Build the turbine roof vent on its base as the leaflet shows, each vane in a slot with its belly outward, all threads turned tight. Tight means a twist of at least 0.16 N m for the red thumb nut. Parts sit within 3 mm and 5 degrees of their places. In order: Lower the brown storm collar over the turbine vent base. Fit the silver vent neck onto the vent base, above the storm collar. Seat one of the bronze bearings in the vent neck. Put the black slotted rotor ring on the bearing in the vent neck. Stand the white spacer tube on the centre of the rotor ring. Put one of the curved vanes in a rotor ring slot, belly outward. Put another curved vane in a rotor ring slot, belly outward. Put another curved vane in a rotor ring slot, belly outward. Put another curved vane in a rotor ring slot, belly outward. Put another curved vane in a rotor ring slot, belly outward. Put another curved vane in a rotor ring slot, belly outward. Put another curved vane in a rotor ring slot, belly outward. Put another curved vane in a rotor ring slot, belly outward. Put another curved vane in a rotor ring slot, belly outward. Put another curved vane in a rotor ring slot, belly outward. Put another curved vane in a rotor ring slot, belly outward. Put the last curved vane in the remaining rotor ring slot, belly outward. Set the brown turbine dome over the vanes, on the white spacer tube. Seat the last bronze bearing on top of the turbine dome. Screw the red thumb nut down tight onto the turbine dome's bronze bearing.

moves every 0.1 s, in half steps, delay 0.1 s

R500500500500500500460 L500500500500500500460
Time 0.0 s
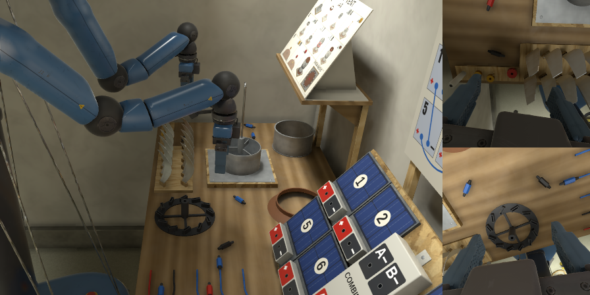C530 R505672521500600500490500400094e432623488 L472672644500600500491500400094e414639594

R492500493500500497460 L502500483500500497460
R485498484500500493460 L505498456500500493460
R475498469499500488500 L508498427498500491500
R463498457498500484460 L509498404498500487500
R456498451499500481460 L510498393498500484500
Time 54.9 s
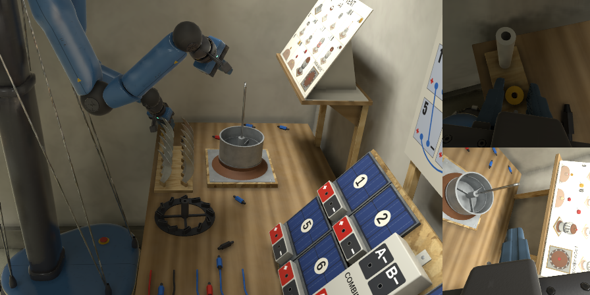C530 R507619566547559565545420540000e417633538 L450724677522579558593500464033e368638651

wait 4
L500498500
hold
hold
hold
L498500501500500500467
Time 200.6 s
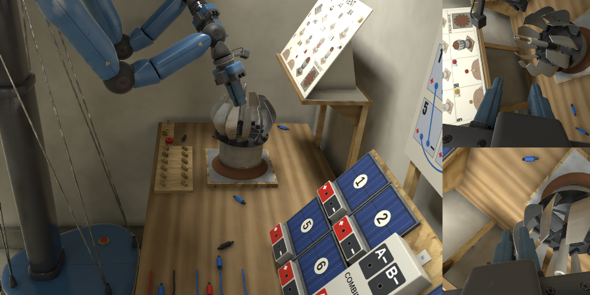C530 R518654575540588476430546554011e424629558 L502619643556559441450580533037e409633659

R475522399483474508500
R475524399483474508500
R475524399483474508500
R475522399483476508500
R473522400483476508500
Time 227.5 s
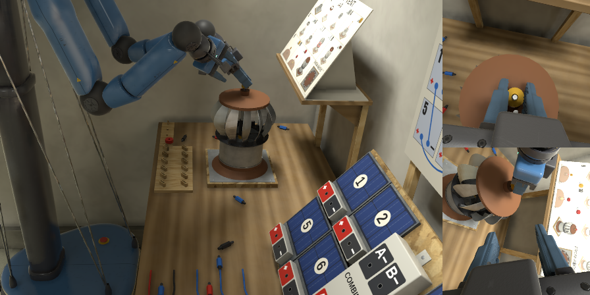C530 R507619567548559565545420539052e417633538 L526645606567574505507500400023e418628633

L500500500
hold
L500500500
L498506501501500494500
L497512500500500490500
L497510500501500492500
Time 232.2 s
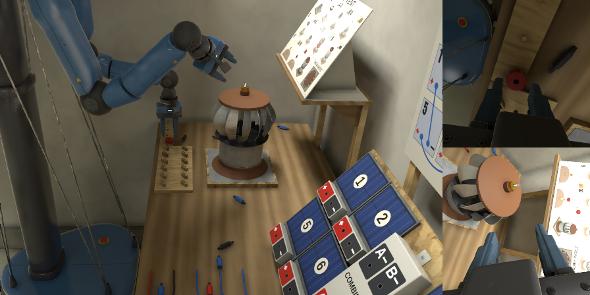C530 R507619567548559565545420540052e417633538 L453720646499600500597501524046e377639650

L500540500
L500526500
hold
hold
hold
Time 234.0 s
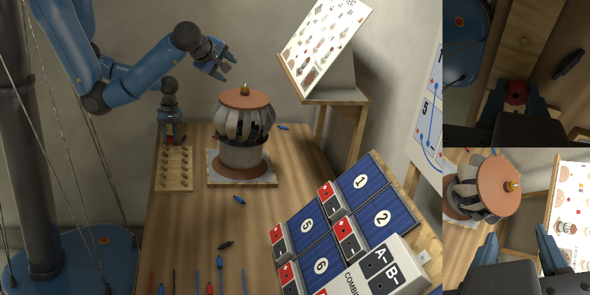C530 R507619567547559565545420540052e417633538 L454720646501600499597500525030e377639650

L552410476493480490500
L558408474492478489500
L560408473490478487500
L558408474490478487500
L558408474490478487500
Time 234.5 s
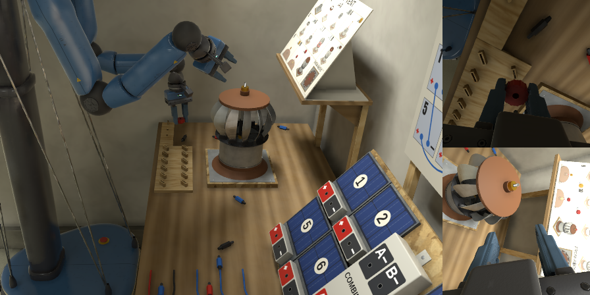C530 R507619567548559565545420539052e417633538 L469695639513599493590492543030e383639650

L557408473492478489500
L557408473493478488500
L558408474492478486500
L558408474490478487500
L558408474490478487500
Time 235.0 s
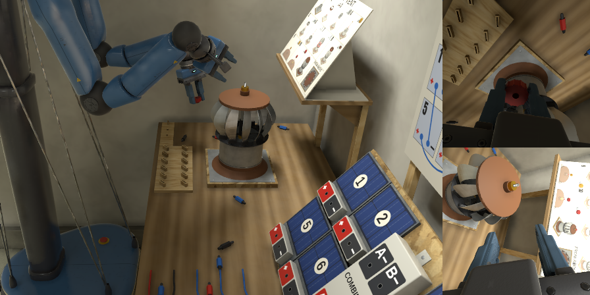C530 R507619567548559565545420539052e417633538 L485670632527596489577486562030e396637648

L560408473492478489500
L562412469492478493500
L566420461493478498500
L567430453494478502500
L570446446498478511500
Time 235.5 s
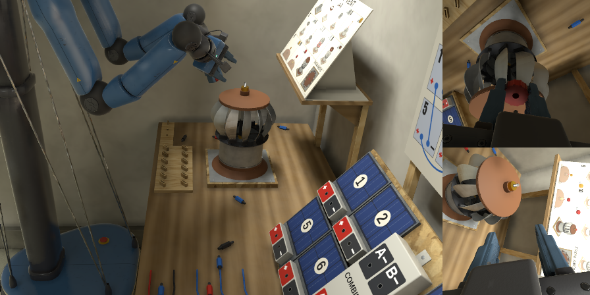C530 R507619567548559565545420540052e417633538 L502646622535593489561486578030e417630642

L569466439502480523500
L563482444505486531500
L551494457507494532500
L543500471508498534500
L533502481506498528500
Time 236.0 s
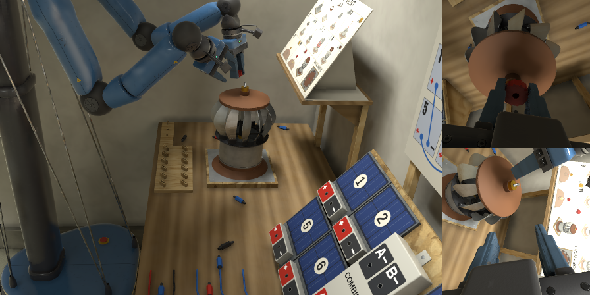C530 R507619566548559565545420539052e417633538 L519640608511599497552497585030e444608631

L520504487504500515500
L510508493502500506500
hold
hold
hold
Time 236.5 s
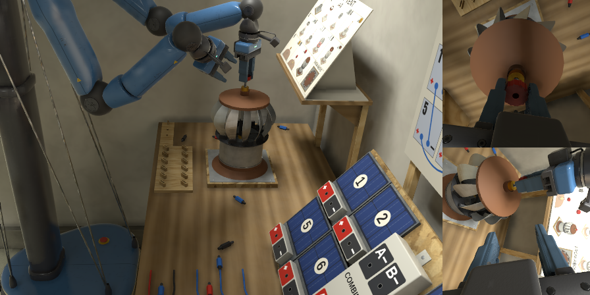C530 R507619567548559565545420540052e417633538 L523641606500600500551500586030e449601628

hold
L501502502
L501506502
L500512500
L498514501
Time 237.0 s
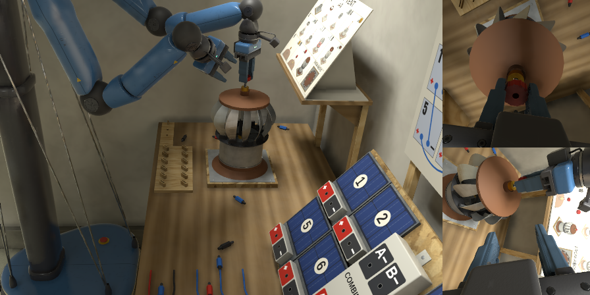C530 R507619567547559565545420539052e417633538 L524642606500600500551500586030e449601629

L498510501
hold
hold
hold
L500504500
L500510500
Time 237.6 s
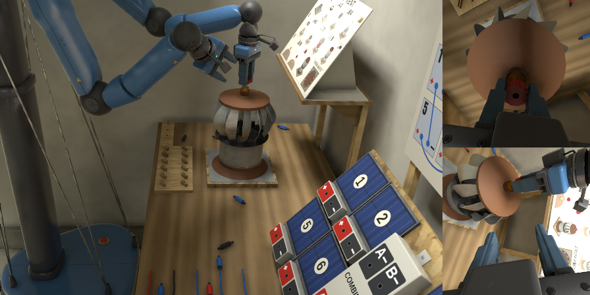C530 R507619567548559565545420539052e417633538 L524644606500600500551500586030e449601629

hold
hold
hold
L500502500500546500500
L500502500500594500500
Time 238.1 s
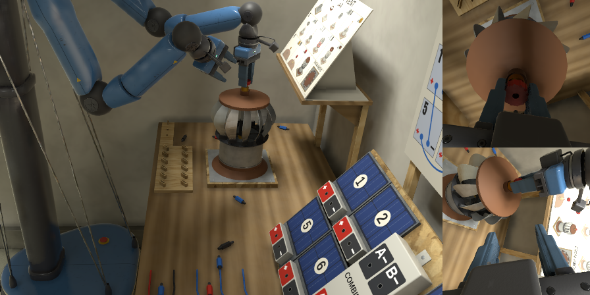C530 R507619567548559565545420539052e417633538 L523645606500600500563500578030e449601629

L500502500500608500500
L501502502500608500500
L501502502500610500500
L501502502499610498500
L501502502499608498500
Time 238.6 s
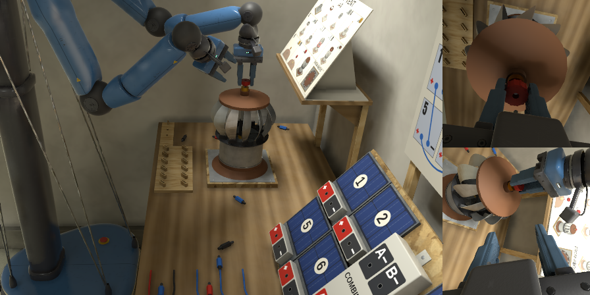C530 R507619567548559565545420539052e417633538 L523645606500600500599500485030e449601629

L501502502500608500500
L501502502500610500500
L501502502499610498500
L501502502499608498500
L501502502499608498500
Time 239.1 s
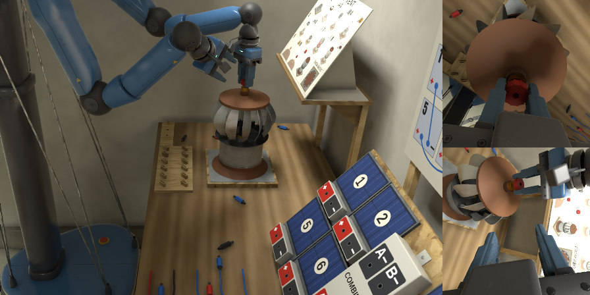C530 R507619567548559565545420539052e417633538 L523645606500600500537500407030e449601629

L501502502499610498500
L501502502500610500500
L501502502500610500500
L500502500500608500500
L500502500500608500500
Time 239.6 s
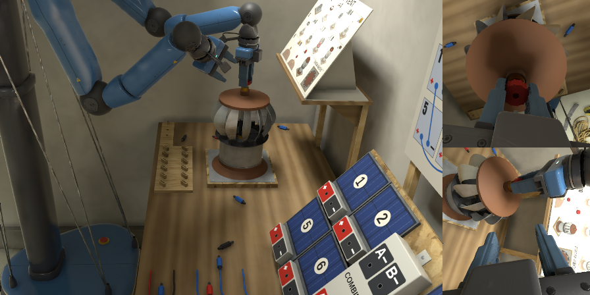C530 R507619567548559565545420539052e417633538 L523645606500600500439500421030e448602629

L500502500500610500500
L501502502500610500500
L501502502500608500500
L500502500500608500500
L500502500500610500500
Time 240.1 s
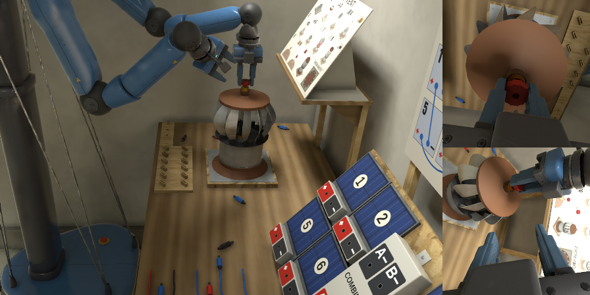C530 R507619567548559565545420539052e417633538 L523645606500600500401500513030e448602629

L500502500500610500500
L500502500500608500500
L500502500500608500500
L500502500500610500500
L500502500500610500500
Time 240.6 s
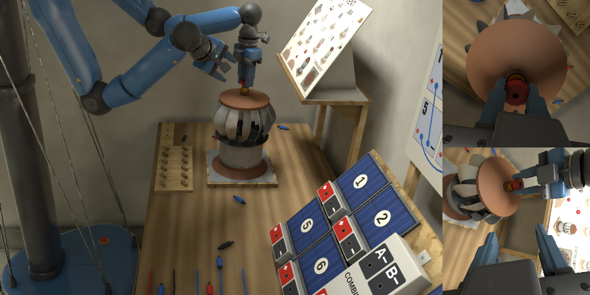C530 R507619567548559565545420539052e417633538 L523645606500600500461500592030e448602629

L500502500500602500500
L500502500500562500500
L500502500500522500500
hold
hold
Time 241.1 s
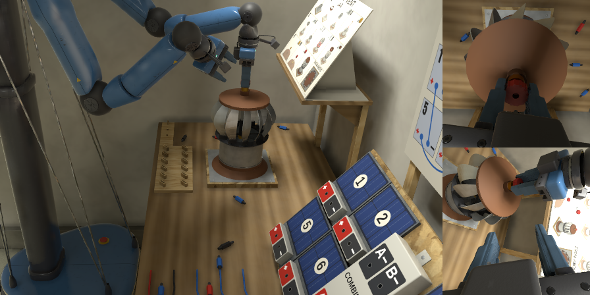C530 R507619567548559565545420539052e417633538 L523645606500600500510500600030e448602629

L500502500500498500512
hold
hold
hold
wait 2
L498498501500492500500
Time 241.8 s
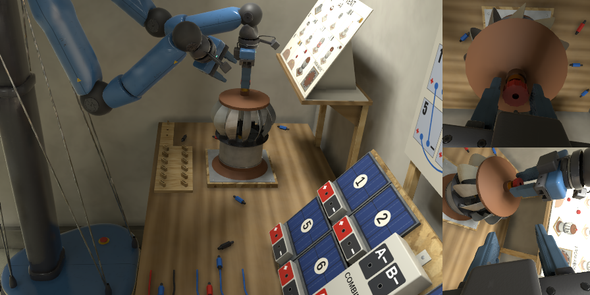C530 R507619567547559565545420540052e417633538 L524646606500600500509500600042e448602629

L498498501500458500500
L500498500500418500500
L500498500500402500500
L500500500500398500500
L500500500500398500500
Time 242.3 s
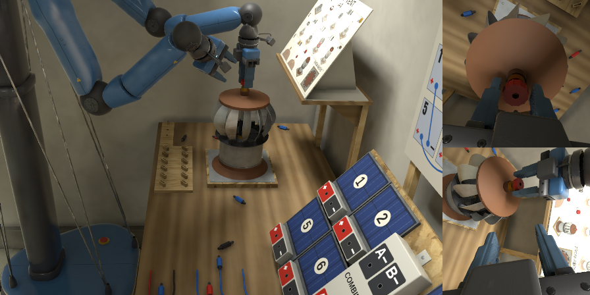C530 R507619567548559565545420540052e417633538 L524646606500600500450500587042e448602629

L500500500500398500500
L500498500500398500500
L497498500500398500500
L497500500500398500500
L500500500500400500500
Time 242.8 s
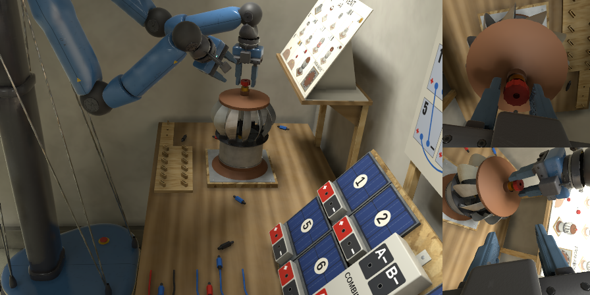C530 R507619567548559565545420539052e417633538 L523646606500600500400500507042e448602629

L500500500500400500500
L500498500498398501500
L500500500498398501500
L500500500500398500500
L500500500500398500500
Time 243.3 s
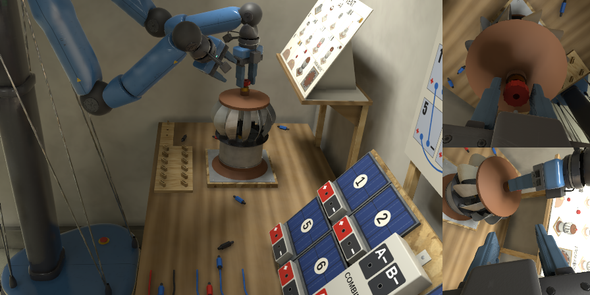C530 R507619567548559565545420539052e417633538 L524646606500600500438500422042e448602629

L498498501500398500500
L498498501500398500500
L500500500500398500500
L500500500500398500500
L499498498498398501500
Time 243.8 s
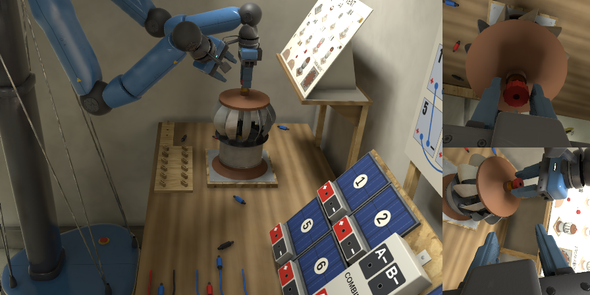C530 R507619567548559565545420540052e417633538 L524646606500600500530500405042e448602629

L499498498498398501500
L500500500500400500500
L500500500500400500500
L498500501500398500500
L498498501500398500500
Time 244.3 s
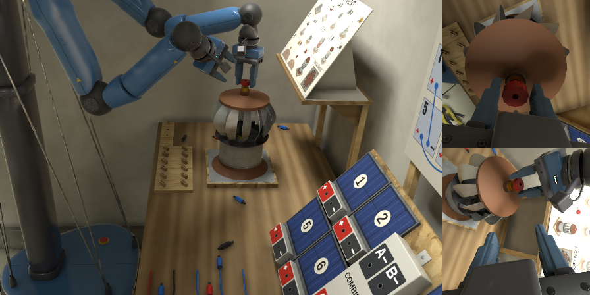C530 R507619567548559565545420539052e417633538 L524646606500600500596500471042e448602629

L500498500500398500500
L500500500500398500500
L500500500500398500500
L500500500500398500500
L500498500500406500500
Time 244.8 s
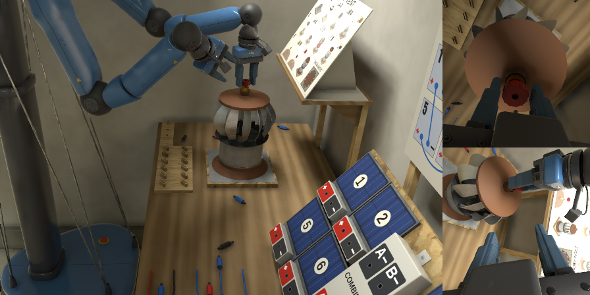C530 R507619567548559565545420539052e417633538 L524646606500600500578500563042e448602629

L498498501500442500500
L498500501500480500500
L500500500
hold
L499498498500502500460
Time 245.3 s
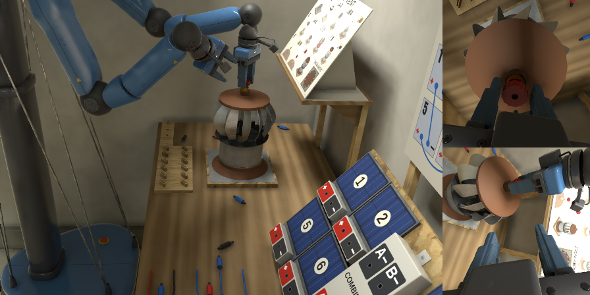C530 R507619567548559565545420540052e417633538 L524646606500600500551500586042e448602629

L499500498500500500460
L500500500500500500460
hold
L498498501500500500465
hold
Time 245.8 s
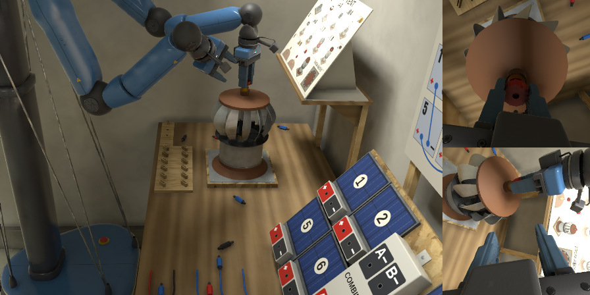C530 R507619567548559565545420539052e417633538 L524646606500600500551500586030e448602629

L498500501500508500500
L498500501500546500500
L498500501500588500500
L498500501500606500500
L500500503500608500500
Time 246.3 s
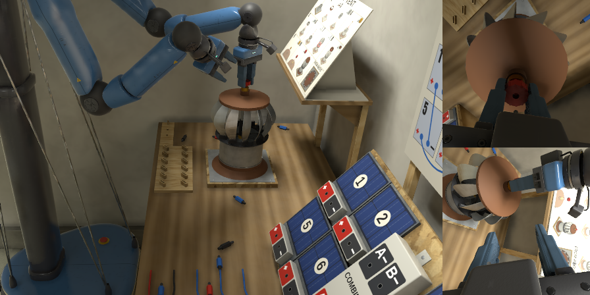C530 R507619567548559565545420539052e417633538 L524646606500600500583500555030e448602629

L500500503500608500500
L500500503500610500500
L501500502500610500500
L501500502500608500500
L501500502499608498500
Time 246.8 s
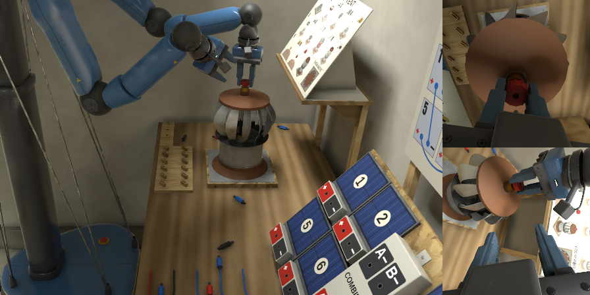C530 R507619567548559565545420539052e417633538 L523646606500600500590500456030e448602629

L501500502500608500500
L501500502500610500500
L501500502499610498500
L501500502500608500500
L501500502500608500500
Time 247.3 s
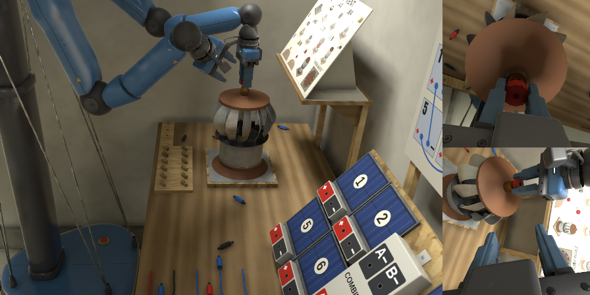C530 R507619567548559565545420539052e417633538 L523646606500600500507500400030e448602629

L501500502499610498500
L503500500499610498500
L503500500500608500500
L503500500499608498500
L502500499499610498500
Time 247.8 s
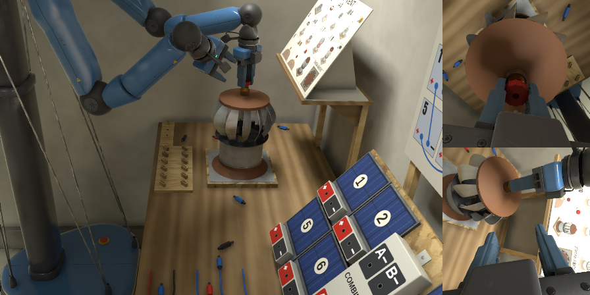C530 R507619567548559565545420539052e417633538 L523646606500600500418500443030e448602629

L500500500500610500500
L500500500500608500500
L500500500500608500500
L500500500500610500500
L500500500500610500500
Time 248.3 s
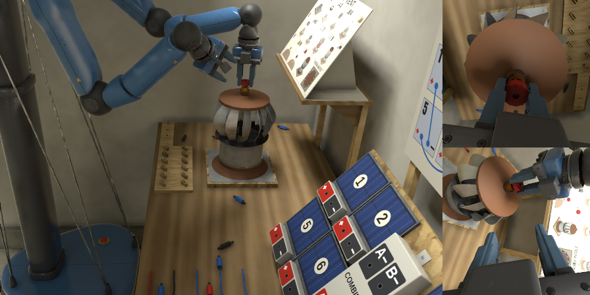C530 R507619567548559565545420539052e417633538 L524646606500600500409500542030e448602629

L500500500500608500500
L500500500500608500500
L500500500500610500500
L500500500500602500500
L498500501500562500500
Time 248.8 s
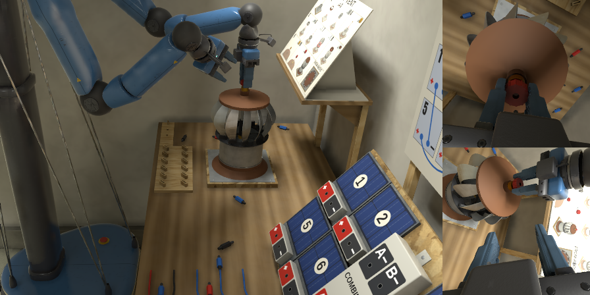C530 R507619567548559565545420539052e417633538 L524646606500600500490500600030e449601629

L498500501500522500500
hold
hold
L498500501500500500512
hold
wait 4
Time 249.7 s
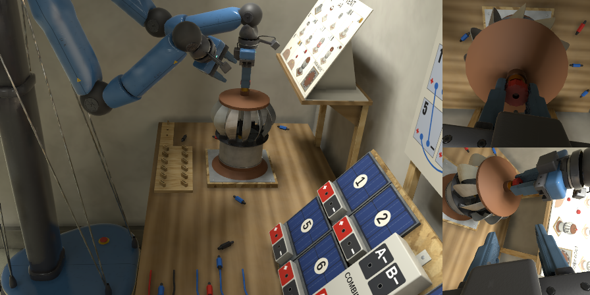C530 R507619567547559565545420539052e417633538 L524646606500600500509500600030e448602629

hold
hold
L500498500500492500500
L502498499500454500500
L502498499500412500500
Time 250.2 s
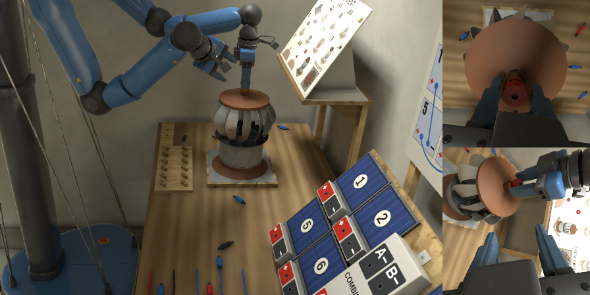C530 R507619567547559565545420540052e417633538 L524646606500600500494500600042e448602629

L500498500500394500500
L498498501500392500500
L498500501500390500500
L500500500500390500500
L499500498500392500500
